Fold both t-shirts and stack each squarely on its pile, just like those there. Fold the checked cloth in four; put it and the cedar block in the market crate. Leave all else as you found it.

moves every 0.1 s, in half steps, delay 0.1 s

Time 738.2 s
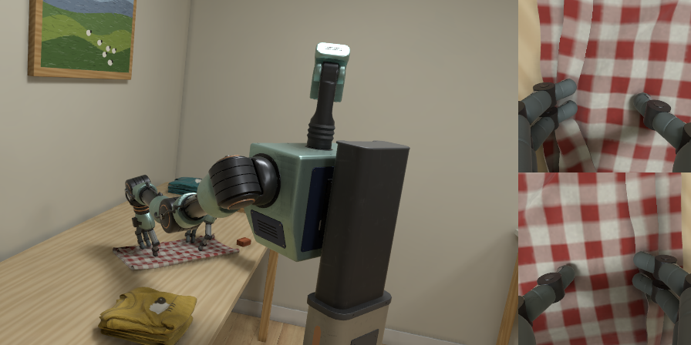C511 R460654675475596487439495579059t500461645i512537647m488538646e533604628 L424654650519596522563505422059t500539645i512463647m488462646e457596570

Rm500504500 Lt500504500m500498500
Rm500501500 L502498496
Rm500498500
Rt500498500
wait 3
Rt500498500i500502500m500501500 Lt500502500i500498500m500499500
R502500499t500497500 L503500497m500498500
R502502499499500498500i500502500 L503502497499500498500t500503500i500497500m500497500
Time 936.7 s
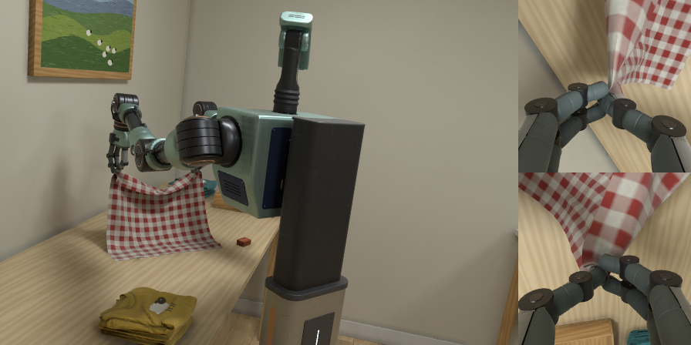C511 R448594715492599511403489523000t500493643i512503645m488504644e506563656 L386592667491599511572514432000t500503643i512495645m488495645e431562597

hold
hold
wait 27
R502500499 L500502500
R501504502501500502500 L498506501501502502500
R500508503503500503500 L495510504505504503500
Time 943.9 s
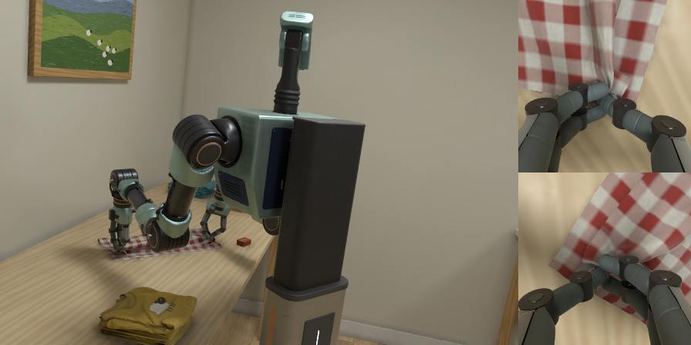C511 R471649687481598499404482523000t500493643i512503645m488504644e532609627 L401649635496599514566513426000t500503643i512495645m488495645e450609565

hold
hold
L502498499
R500498500 L501498502
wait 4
R500492500 L500492500
R497486503 L498486504
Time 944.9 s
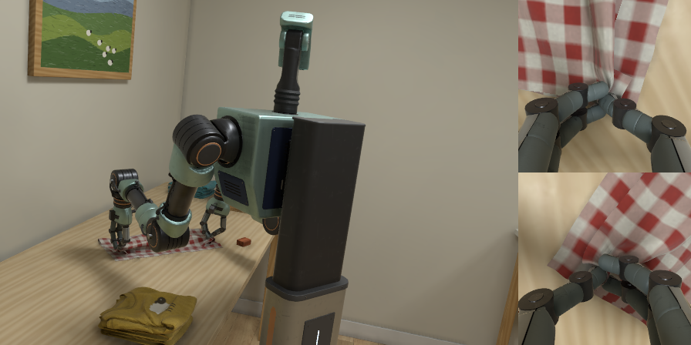C511 R471649687481598499404482523000t500493643i512503645m488504644e531609628 L401649635496599514566513426000t500503643i512495645m488495645e450609565

R495478507 L495478509503502500500
R494474508500498500500 L494474512
R490466513 L491468515501500502500
R488460517503500500500 L490462519501500502500
R485456523505504503500 L485456525504500505500
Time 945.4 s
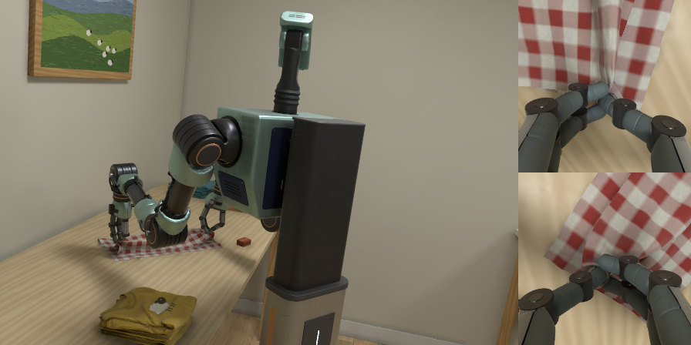C511 R469643690481598499404482522000t500493643i512503645m488504644e529606631 L399643638496599515566514426000t500504643i512495645m488495645e448606569

R480452526508504506500 L483452529507500505500
R480452529509506508500 L481452531509500508500
R478452530510508510500 L478452533510500510500
R477452532513510510500 L477454535513500510500
R477458532512510508500 L477456535513500510500
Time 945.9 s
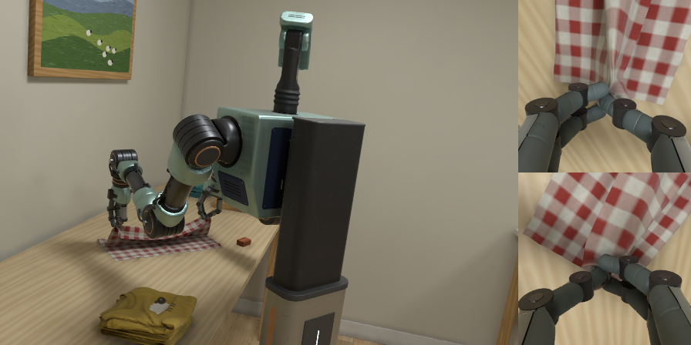C511 R464632697476597507406475525000t500493643i512503645m488504644e526603635 L395633646491597521565522427000t500504643i512495645m488495645e445602574

R474458534513510510500 L476458537512500511500
R472458538513510510500 L476458540512500511500
R472462541513510510500 L474460541513500510500
R472468541512510508500 L474468541513500510500
R469476541513510510500 L473476543514498511500
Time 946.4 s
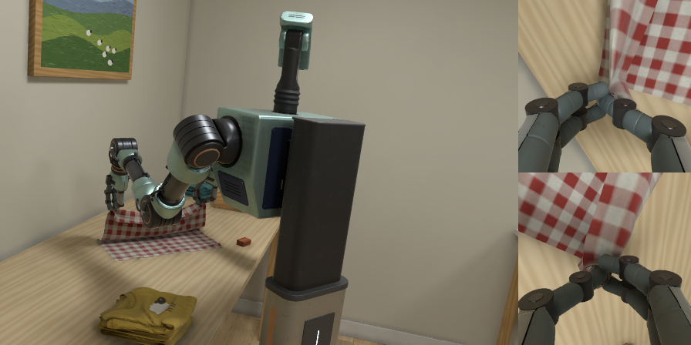C511 R456621708469593521412464531000t500493643i512503645m488504644e521597640 L387621658482593532562536430000t500504643i512495645m488495645e441596580

R467482542514510511500 L473482543514498511500
R468488544516510513500 L472488541514500511500
R467490545516512513500 L472490541516500513500
R467494545516512513500 L472494541516500513500
R467494545516512513500 L472494541516500513500
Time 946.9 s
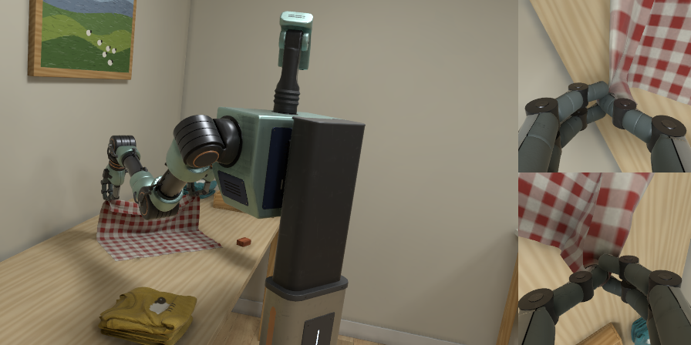C511 R447618720464586535419452534000t500493643i512503645m488504644e518593643 L379618670472586543558551436000t500504643i512496645m488495645e439592583

R468498546516512513500 L472498541516500513500
R468502546516512510500 L472504538516500513500
R468510544514510511500 L472510536513500513500
R470516542513508510500 L474516534512498511500
R476522537512508508500 L477520532510498510500
